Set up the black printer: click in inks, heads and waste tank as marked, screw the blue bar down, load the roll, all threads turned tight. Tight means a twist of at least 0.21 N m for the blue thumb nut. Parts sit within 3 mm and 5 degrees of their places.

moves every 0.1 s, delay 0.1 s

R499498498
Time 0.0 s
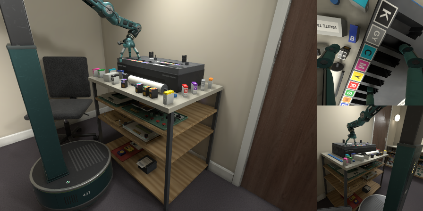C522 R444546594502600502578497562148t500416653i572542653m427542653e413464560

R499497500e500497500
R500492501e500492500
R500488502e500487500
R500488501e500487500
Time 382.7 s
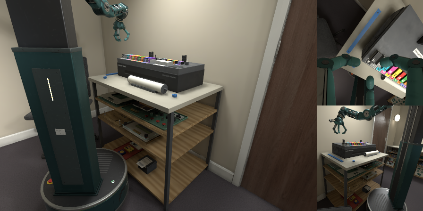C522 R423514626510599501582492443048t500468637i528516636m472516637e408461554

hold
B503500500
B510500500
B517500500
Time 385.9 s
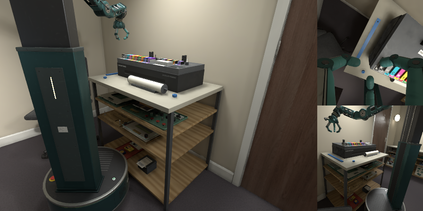C522 R419514639508600502571496429048t500468637i528516636m472516637e407466564

R500527500e500523499
R500525500e500523499
R500522500e500523500
R500522500e500523500
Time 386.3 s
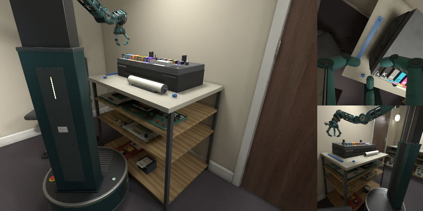C522 R419525639508600502571496429048t500468637i528516636m472516637e406476563

R500522500e500523500
R500522500e500522500
R500521500e500522500
R500522500e500522500
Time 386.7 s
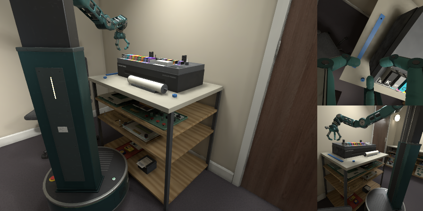C522 R419535639508600502571496429048t500468637i528516636m472516637e406485563

R500521500e500522500
R500522500e500522500
R500521500e500522500
R500522500e500522500
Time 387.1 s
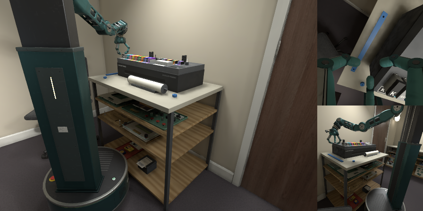C522 R419545639508600502571496429048t500468637i528516636m472516637e406494563

R500522500e500522500
R500521500e500522500
R500521500e500522500
R500522500e500522500
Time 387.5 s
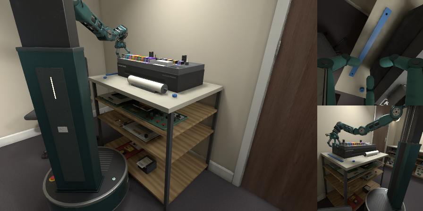C522 R419553639508600502571496429048t500468637i528516636m472516637e406504563

R500523500e500522500
R500522500e500522500
R500521500e500522500
R500521500e500522500
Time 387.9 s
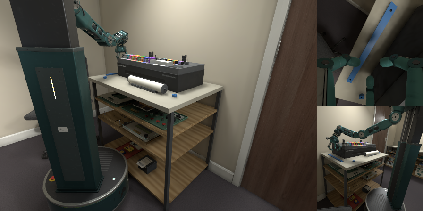C522 R419563639508600502571496429048t500468637i528516636m472516637e406513563

R500522500e500522500
R500522500e500522500
R500519500e500522500
R500515500e500521500
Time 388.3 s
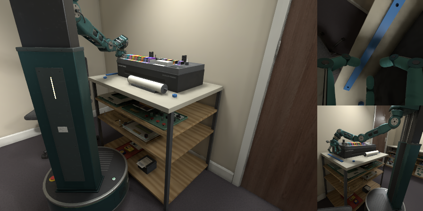C522 R419571639508600502571496429048t500468637i528516636m472516637e407522563

R500510500e500515500
R500506500
hold
hold
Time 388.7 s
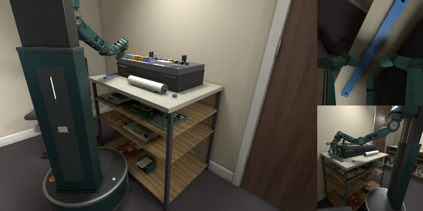C522 R419575640508600502571496429048t500468637i528516636m472516637e407526564

hold
R499508500
R499514501
R499518501
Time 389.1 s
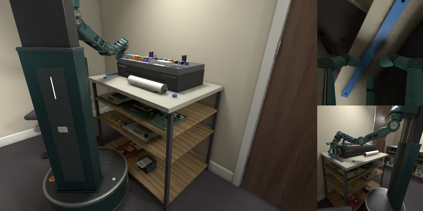C522 R419577639508600502571496429048t500468637i528516636m472516637e406526564

R500516501
R500514500
R500510500
R500508500
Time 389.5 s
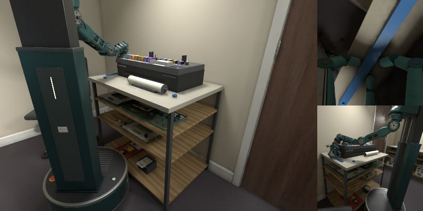C522 R419583640508600502571496429048t500468637i528516636m472516637e406526564

R500505500
R500503500
hold
hold
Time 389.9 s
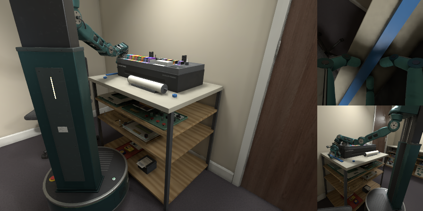C522 R419584640508600502571496429047t500468636i528516636m472516636e406526564

R500503500t500502500i498499500m502499500
Rt500504500i496498500m504498500
hold
Rt500505501i496498501m504498501
Rt500504501i496498500m503498501
Rt500504501i496498500m504498501
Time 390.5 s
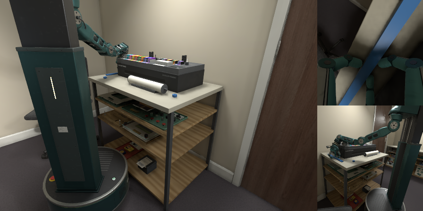C522 R419584640508600502571496429037t500473636i524514637m477513636e406526564

Rt500498500i495497499m504498500
Rt500499499i498499498m501499499
Rt500502498i495497497m504498497
Rt500506497i494496496m506496496
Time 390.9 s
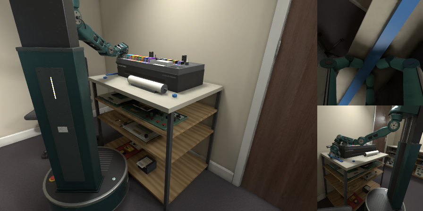C522 R419584640508600502571496429032t500474635i520512635m480512635e406526564

hold
R500499500t500507498i494496497m506496498
R500496500m505496498
R500490500m505496498
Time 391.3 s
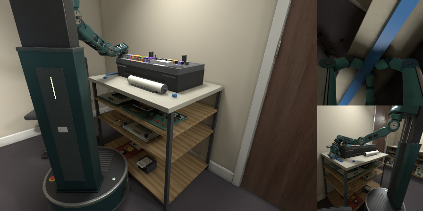C522 R419584640508600502571496429029t500474636i518510635m482510635e406526564

R500485500i496496497m504496497
R500479500i496496498m504496497
R500476500i496496498m504496497
R500483500i497496498m504496497
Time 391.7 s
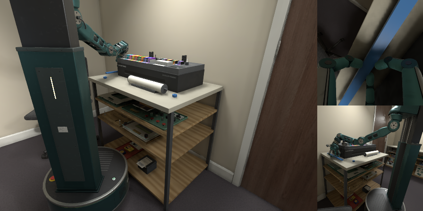C522 R419576640508600502571496429028t500474636i518510635m482510635e406525564

Ri497496497m504495497
Ri497496497m503495497
Ri497495497m503495497
R500499500i497495497m503495497
R500496500i498495497m503495497
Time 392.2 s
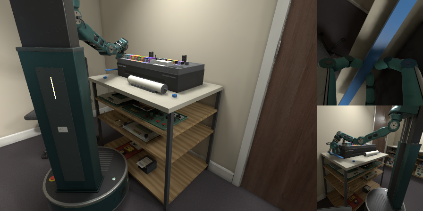C522 R419575640508600502571496429028t500474636i517510635m482510635e406525564

R500489500i498495497m503495497e500491500
R500482500i498495497m503494497e500483500
R500476500i498495497m502494497e500478500
R500475499i498495498m502494497e500478500
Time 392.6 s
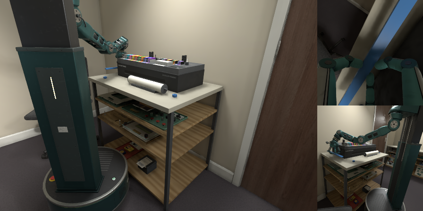C522 R419569640508600502571496429028t500474636i518510635m482510635e407519564

R500475500i498495498m502494497e500478500
R500477500t500508496i499495498m502494497e500478500
R500479500i499495498m502494497e500478500
R500479500i499495498m502494497e500478500
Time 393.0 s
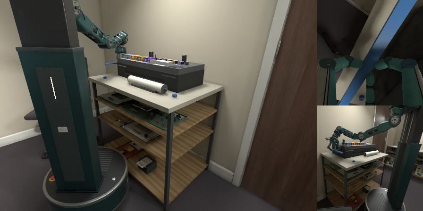C522 R419558640508600502571496429028t500474636i518510635m482510635e407510564

R500478500i499495498m502494497e500478500
R500479500i499495498m501494497e500479500
R500479500i499494498m501494497e500479500
R500480499i499494498m501494497e500479500
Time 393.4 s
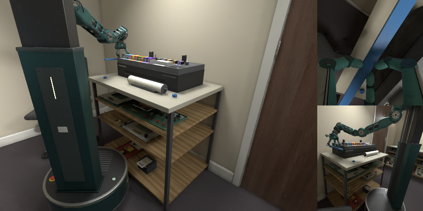C522 R419549640508600502571496429028t500474636i518510635m482510635e407501564

R500479500i499494498m501494498e500478500
R500483500i499494498m501494498e500479500
R499489500i499494498m501494498e500485499
Ri499494498m501494498
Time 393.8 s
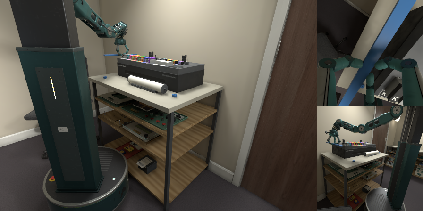C522 R419543640508600502571496429028t500474636i518510635m482510635e407493564

Ri499494498m501494498
Ri499494498m501494498
Ri499494498m501494498
Ri500494498m501494498
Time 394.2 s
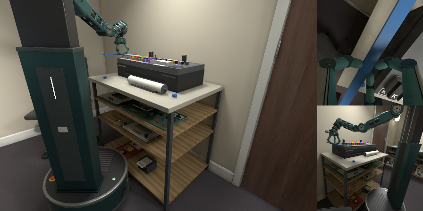C522 R419543640508600502571496429028t500474636i518510635m482510635e406493564

R505496497500502500500i500494498m501494498
R516490492499505500500i500494498m501494498
R529485485498509499500i500494498m501494498
R540480479499513499500i500494498m501494498
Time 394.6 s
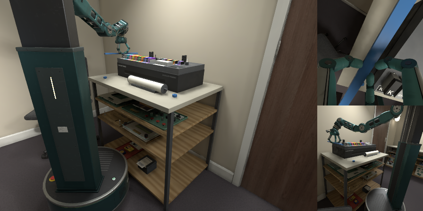C522 R425539637509600500566494425028t500474636i518510635m482510635e409494563

R546478474499516498500i500494498m501494498
R551478470499519497500i500494498m501494498
R552481468500520497500i500494498m501494498
R553485466500521498500i500494498m501494498
